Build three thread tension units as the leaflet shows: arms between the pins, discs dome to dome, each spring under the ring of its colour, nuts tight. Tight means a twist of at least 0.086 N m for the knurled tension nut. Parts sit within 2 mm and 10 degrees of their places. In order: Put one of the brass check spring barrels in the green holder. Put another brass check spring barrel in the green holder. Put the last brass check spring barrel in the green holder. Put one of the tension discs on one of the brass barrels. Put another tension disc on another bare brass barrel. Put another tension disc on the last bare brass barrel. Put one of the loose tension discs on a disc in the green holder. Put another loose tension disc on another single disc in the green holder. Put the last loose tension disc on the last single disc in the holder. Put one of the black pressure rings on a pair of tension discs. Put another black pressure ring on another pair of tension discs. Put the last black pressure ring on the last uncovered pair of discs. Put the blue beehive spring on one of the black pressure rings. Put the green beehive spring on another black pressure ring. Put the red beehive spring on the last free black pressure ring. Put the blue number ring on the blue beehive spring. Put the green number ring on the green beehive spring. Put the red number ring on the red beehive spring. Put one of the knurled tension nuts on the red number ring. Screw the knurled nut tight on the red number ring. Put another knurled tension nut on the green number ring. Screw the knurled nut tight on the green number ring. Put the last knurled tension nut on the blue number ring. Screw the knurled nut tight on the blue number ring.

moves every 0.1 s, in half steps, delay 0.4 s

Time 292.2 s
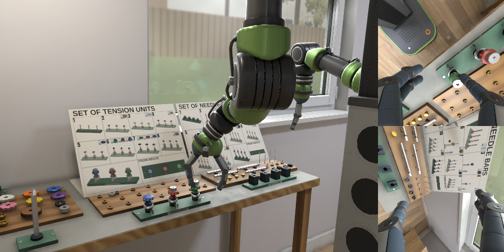C511 R590543559472572564460431560126t500425646i512574647m488574647e635508458 L515588487500600500402500520073t500548646i512457647m488457647e533509401

L532500459t500493500
L506500448
L481500449
L460500472t500501500
L455500497t500503500
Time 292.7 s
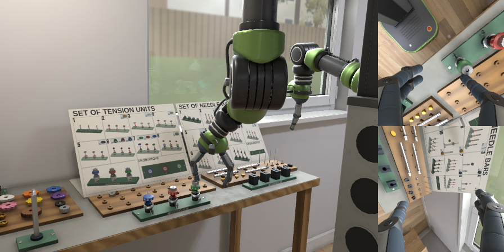C511 R590543559472572564460431560126t500425646i512574647m488574647e635508458 L522588490500600500402500521068t500542646i512457647m488457647e532509403

L463500521t500505500
L478500538t500508500
L495498547t500509500
L513496552t500508500
L534498538
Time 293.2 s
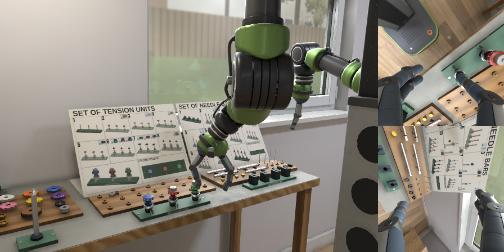C511 R590543558472572564460431560126t500425646i512574647m488574647e635508458 L517588483500600499402500520063t500538645i512457647m488457647e533508398

L548498513t500498500
L545498484t500496501
L532498459t500495501
L506500448t500494501
L480500446t500494500
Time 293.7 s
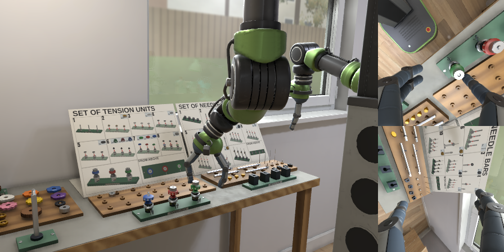C511 R590543559472572564460431560126t500425646i512574647m488574647e635508458 L518588491500600500402500520076t500550645i512457647m488457647e533509405

L458502464
L452500493t500501499
L460500520t500504500
L476500538t500507500
L495498547t500508500
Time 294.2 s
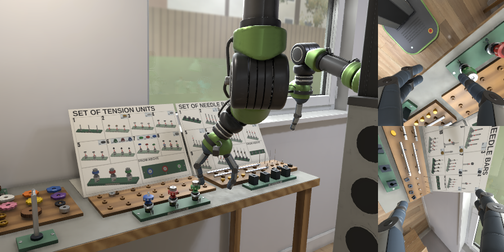C511 R590543559472572564460431560126t500425646i512574647m488574647e635508458 L520588484500600500402500521065t500539646i512457647m488457647e532508398

L514496554t500508500
L533498542
L546498516
L545498484t500495500
L532498459t500495500
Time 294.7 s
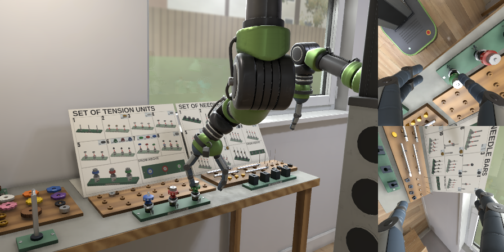C511 R590543558472572564460431560126t500425646i512574647m488574647e635508458 L515588487500600499402500519074t500549645i512457647m488457647e533509403

L505500446t500494500
L478500446t500495500
L459500468t500499500
L453500497
L463500521t500504501
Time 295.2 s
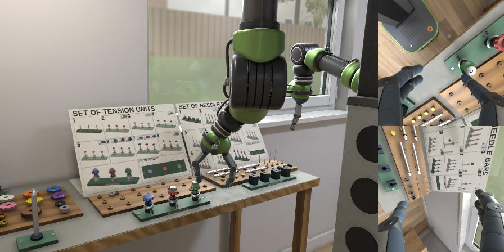C511 R590543559472572564460431561126t500425646i512574647m488574647e635508458 L523588489500600500402500521070t500545645i512457647m488457647e532508401

L476500538t500506501
L495498547t500507501
L513496552t500506500
L534498538502502499500
L546498516t500496500
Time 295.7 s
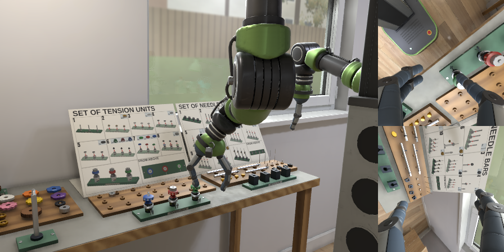C511 R590543558472572564460431560126t500425646i512574647m488574647e635508458 L516588484500600499402500520065t500539645i512457647m488457647e533508399

L545498484t500494500
L537498464t500493500
L527500463t500493500
L519500473
Lt500499500
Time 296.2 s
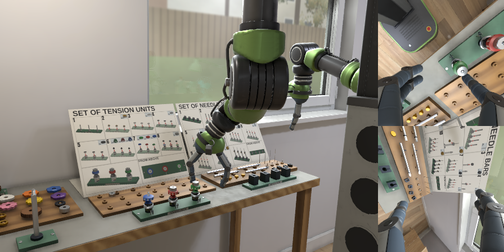C511 R590543559472572563460431561126t500425646i512574647m488574647e635508458 L521588491500600500402500520074t500549646i512457647m488457647e532509404

Lt500501500
hold
hold
Lt500501500
Lt500499500i500501500m500501500
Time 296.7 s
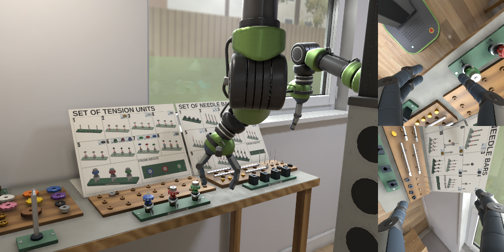C511 R590543559472572564460431560126t500425646i512574647m488574647e635508458 L524588487500600500402500520068t500542646i512457647m488457647e531508401

L480494502t500491500i500509500m500509500
L446486508t500488500i500512500m500512500
L416484512t500493500i500507500m500506500
L400488515t500496499i500503499m500503499
L414494513501476502500t500497499i500506499m500507499
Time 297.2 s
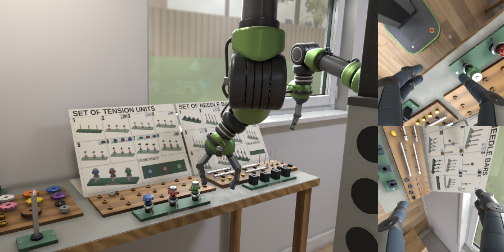C511 R590543559472572564460431560126t500425646i512574647m488574647e635508458 L524588487500600500402500520066t500542646i512458647m488459647e532508401

L442500507501436502500t500508502i500503500m500504500
L472502504501400502500
L490500501501380502500t500503501
L498498501499372502500
L501496498498372501500
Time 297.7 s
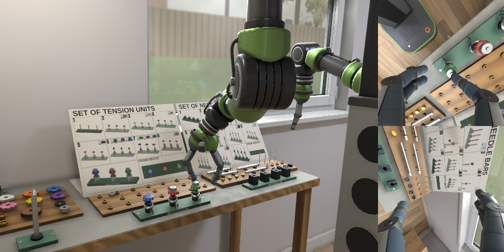C511 R590543559472572564460431560126t500425646i512574647m488574647e635508458 L510586489501600500401501514043t500529644i512468646m488469646e534509405

L501496498498396501500
L501498498498434501500
L499498498
hold
hold
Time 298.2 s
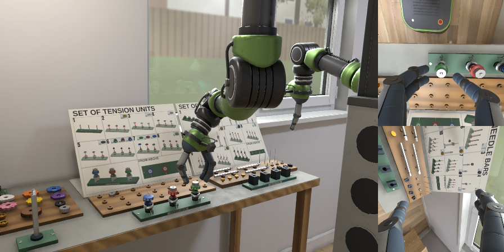C511 R590543559472572564460431560126t500425646i512574647m488574647e635508458 L507586490500600501426501432045t500532646i512469647m488470647e533510418

hold
Lt500495500i500505500m500505500
hold
Lt500495500i500506500m500505500
Lt500495500i500506500m500505500
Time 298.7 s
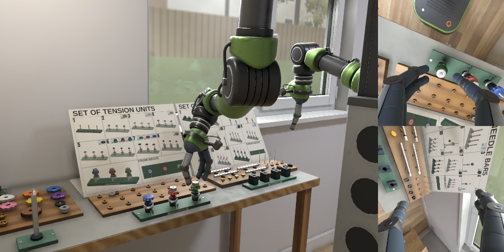C511 R590543559472572564460431560126t500425646i512574647m488574647e635508458 L507586490500600500436500423045t500532646i512469647m488470647e532509421

Lt500495500i500505500m500505500
Lt500495500i500506500m500505500
Lt500495500i500506500m500505500
Lt500495500i500506500m500505500
Lt500495500i500506500m500505500
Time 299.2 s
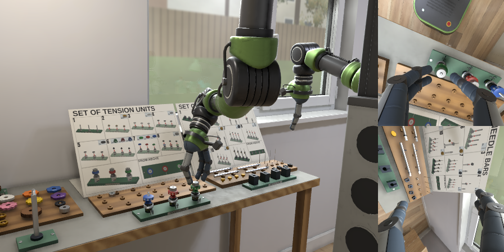C511 R590543559472572564460431560126t500425646i512574647m488574647e635508458 L507586490500600500436500423031t500525645i512477647m488477647e532509421

Lt500495500i500506500m500505500
Lt500495500i500506500m500505500
Lt500495500i500506500m500505500
Lt500495500i500506500m500505500
Lt500495500i500506500m500505500
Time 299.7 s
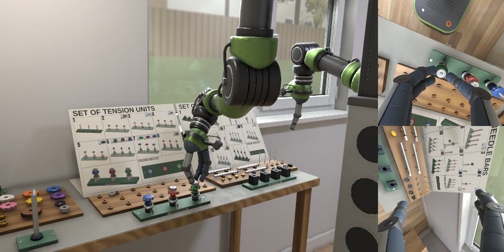C511 R590543559472572564460431560126t500425646i512574647m488574647e635508458 L507586490500600500436500423016t500517645i512485647m488484647e532509421

Lt500495500i500506500m500505500
Lt500495500i500501499m500505500
Lt500495500m500505500
Lt500494497i500507497m500503498
L502502499499502498500t500487493i500514495m500509495
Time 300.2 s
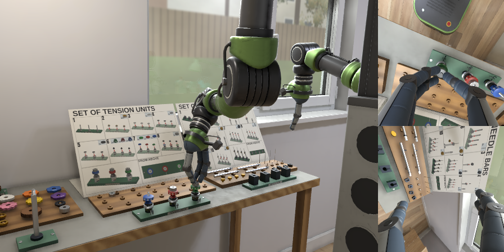C511 R590543559472572564460431560126t500425646i512574647m488574647e635508458 L507586490500600500436500423002t500510646i512491648m488491647e532509421

L502502499499506498500t500480488i500520491m500515491
L502500499500520500500t500479488m500516492
L501500498500554500500
L501500498502592499500
L501500498502620499500
L501500498500634500500
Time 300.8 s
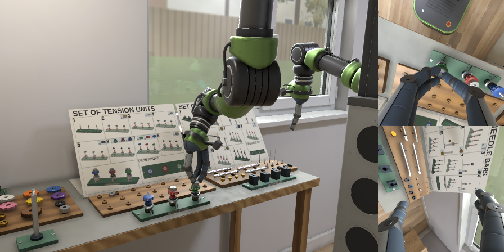C511 R590543559472572564460431560126t500425646i512574647m488574647e635508458 L507586490500600500434500425001t500510646i512491647m488492647e532509421

L501500498501638502500
L501500498501638502500
L501500498502638501500
L501500498502636501500
L501500498502628501500
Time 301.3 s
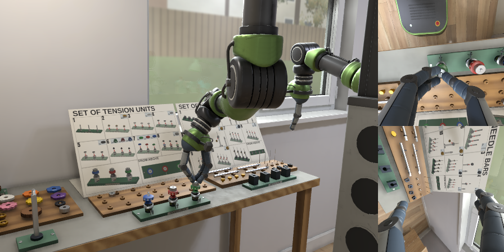C511 R590543559472572564460431560126t500425646i512574647m488574647e635508458 L507586490501600500402501481001t500510646i512491648m488492647e534509409

L501500498502618501500
L499500498502594501500
L500500500502560501500
hold
hold
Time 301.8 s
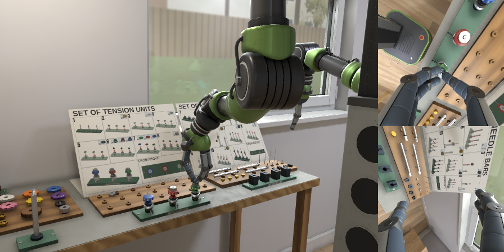C511 R590543559472572564460431560126t500425646i512574647m488574647e635508458 L507586490501600499431502573001t500510645i512491647m488493647e538508396

hold
L500500500502500499500
hold
Lt500479489m500515492
Lt500485492i500514493m500510494
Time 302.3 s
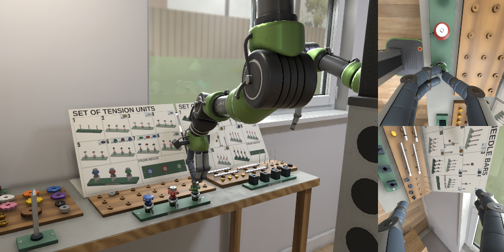C511 R590543559472572564460431560126t500425646i512574647m488574647e635508458 L507586490500600499452501588001t500510645i512491647m488492647e539507395

L500500500500494500500t500496497i500503497m500501498
L500500500500466500500t500503500i500496499m500495500
L499500498500436500500t500505500i500495499m500494500
L499498498500408500500t500506501i500495500m500493501
L500498500501386502500t500505501i500497500m500497500
L501498502501372502500t500504501m500499500
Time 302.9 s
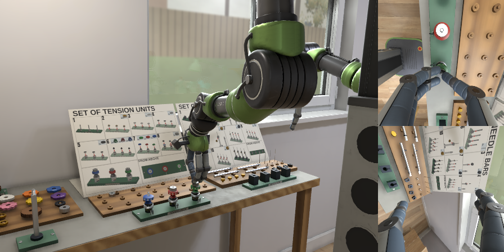C511 R590543559472572564460431560126t500425646i512574647m488574647e635508458 L507586490500600499449501586002t500510645i512490647m488492646e539507395

L499498502501362504500t500501500
L499498502501360504500t500499500
L498498501501358502500
L500498500498358501500
L501498498498358501500
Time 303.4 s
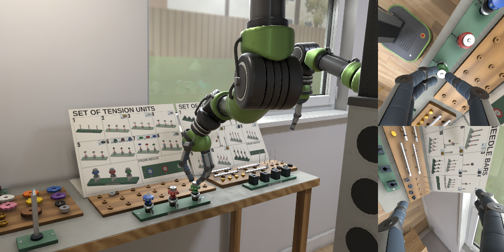C511 R590543559472572564460431560126t500425646i512574647m488574647e635508458 L508586490501600499404501527013t500517646i512486646m488486646e535509402

L501498498498374501500
L501498498498414499500
L501498498498456499500
L501498498498484499500
hold
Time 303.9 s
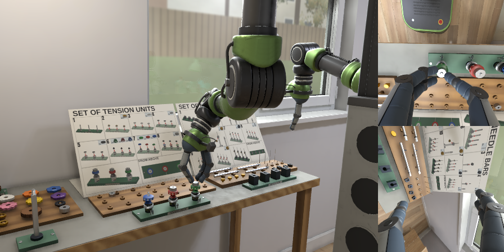C511 R590543559472572564460431560126t500425646i512574647m488574647e635508458 L507586490500600501427500431012t500515646i512486646m488486646e533510418

hold
L499500498t500497500i500502500m500502500
L499500498500502500500t500495500i500504500m500504500
L500500500500506500500t500495500
L502500499500516500500t500495500i500504500m500504500
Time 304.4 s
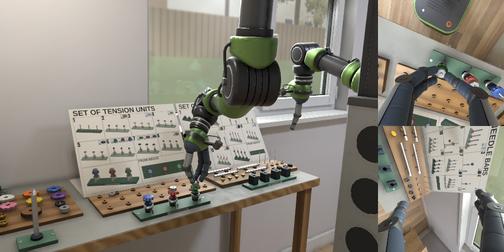C511 R590543559472572564460431560126t500425646i512574647m488574647e635508458 L507586490500600500436500423012t500515646i512486646m488486646e532509421

L502500499500552500500t500495500i500504500m500504500
L501500498500590500500t500499500i500504500m500504500
L501502498502618499500i500505500m500505500
L501502498502632499500t500494498i500503499m500502499
L499502498500638500500t500486494i500508496m500507496
L499502498501640502500t500479489i500514493m500513493
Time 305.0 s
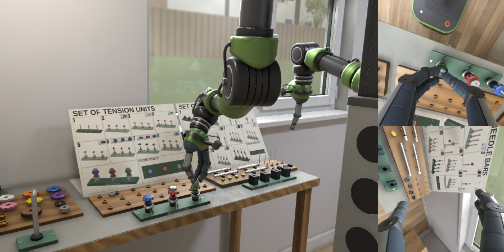C511 R590543559472572564460431560126t500425646i512574647m488574647e635508458 L507586490500600500421500439002t500510646i512491647m488492646e533510418

L499502498501640502500t500477487i500516491m500515492
L501500498502638501500
L501500498502628501500i500517492
L501500498502618501500
L499500498502596501500
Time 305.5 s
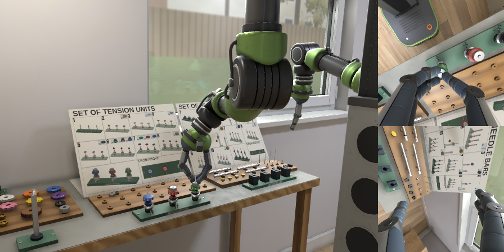C511 R590543559472572564460431560126t500425646i512574647m488574647e635508458 L507586490501600499401501517001t500510646i512491647m488492647e535509403

L499500498502562501500
L499500498502532501500
hold
Lt500479489i500516492m500514493
Lm500515493
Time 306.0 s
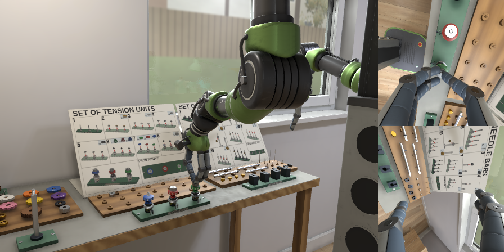C511 R590543559472572564460431560126t500425646i512574647m488574647e635508458 L507586490500600499448501585001t500509646i512491647m488492647e539507395

Lt500478488i500517492m500516492
hold
Lt500483491i500513494m500511494
L499500498500494500500t500495497i500504498m500503498
L499500498500468500500t500504500i500497500m500496500
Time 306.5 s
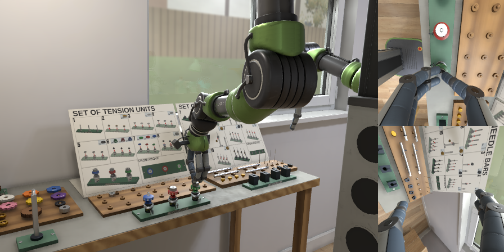C511 R590543559472572564460431560126t500425646i512574647m488574647e635508458 L507586490500600499452500588001t500509646i512491647m488492646e539507395

L499500498500436500500t500505500i500496500m500495500
L499500498500406500500t500506500i500495500m500493501
L500500500501384502500t500506500i500497500m500496500
L499500502501372502500
L499498502501364504500
L499496502501360504500
L501496502501358502500t500498500
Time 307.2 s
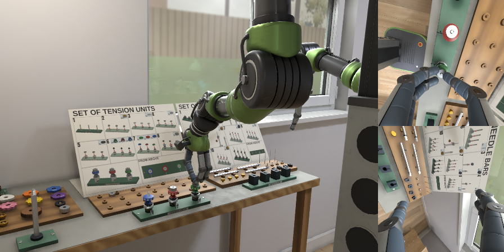C511 R590543559472572564460431560126t500425646i512574647m488574647e635508458 L507586489501600499420502560011t500515645i512486647m488486647e537508398

L500498500498358501500
L502498499498358501500
L501498498498376501500
L501498498498416501500
L501498498498456499500
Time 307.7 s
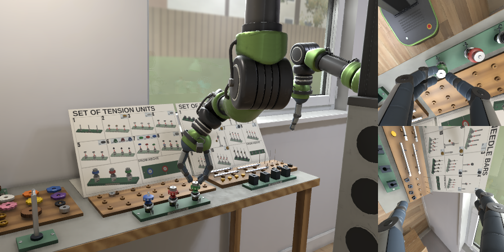C511 R590543559472572564460431560126t500425646i512574647m488574647e635508458 L507586490500600501405501469012t500516645i512486647m488486646e534510412

hold
hold
hold
Lt500498500i500503500m500501500
L500500500500502500500t500496500i500505500m500504500
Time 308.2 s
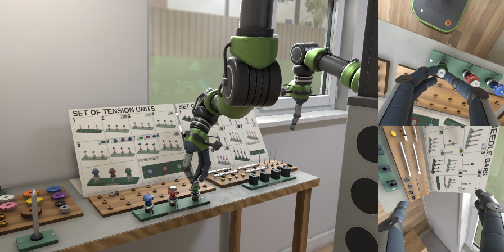C511 R590543559472572564460431560126t500425646i512574647m488574647e635508458 L507586490500600500436500424012t500515645i512486647m488486646e532509421

L500500500500506500500i500505500
L499500498500518500500t500496500i500505500m500504500
L501500498500552500500t500496500i500505500m500504500
L501498498500588500500t500496501i500502500m500504501
L501500498502618499500t500501500i500500499m500504500
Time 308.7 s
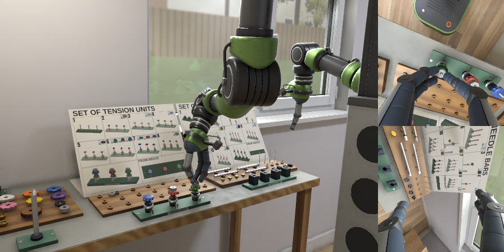C511 R590543559472572564460431560126t500425646i512574647m488574647e635508458 L507586490500600500436500423006t500512645i512490647m488488646e532509421

L499500498502632499500i500500499m500505500
L500500500502638499500t500492496i500508497m500505497
L499500498501638502500t500483492i500514494m500510494
L499500496501638502500t500478488i500520491m500513492
L501500496502636501500t500479489
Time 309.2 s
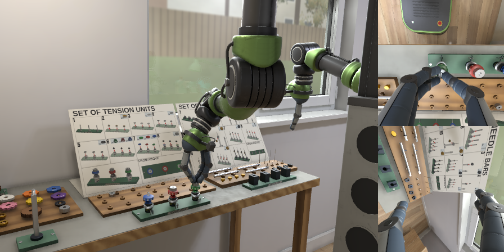C511 R590543559472572564460431560126t500425646i512574647m488574647e635508458 L507586490501600500405501470002t500511646i512491647m488493647e534510412

L501500496502628501500
L499500496502620501500
L499498496502598501500
L497498497504562501500
L497498497504532501500
